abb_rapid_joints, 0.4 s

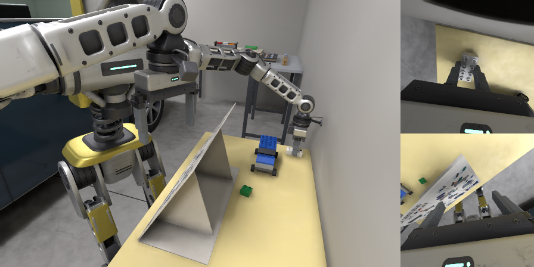R joints 100 22 -76 111 -75 103 -88, 340 -35 321, 0 0 -100, 0 -100 0, 110. L joints 74 73 -107 57 106 -60 4, 380 605 23, 0 0 -100, 40 -92 0, 30. Torso joints 412. Base. Camera 690 -303 532, -62 64 -45, 71 70 3
T_ROB_R: MoveAbsJ [100.1,21.9,-76.0,110.6,-74.6,103.0,-88.3], vmax, fine, tool0;
T_ROB_R: g_MoveTo 110.0;
T_ROB_L: MoveAbsJ [73.6,73.2,-107.1,56.6,105.5,-60.2,3.7], vmax, fine, tool0;
T_ROB_L: g_MoveTo 30.4;
Set_torso [411.7];
Set_base [0.0,0.0,0.0];

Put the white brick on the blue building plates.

T_ROB_R: MoveAbsJ [100.2,21.9,-75.8,110.4,-74.4,103.2,-88.4], vmax, fine, tool0;
T_ROB_L: MoveAbsJ [88.1,80.1,-108.4,66.2,98.3,-71.3,-14.2], vmax, fine, tool0;
T_ROB_L: g_MoveTo 18.7;
Set_torso [409.9];
Set_base [-0.2,0.1,0.0];
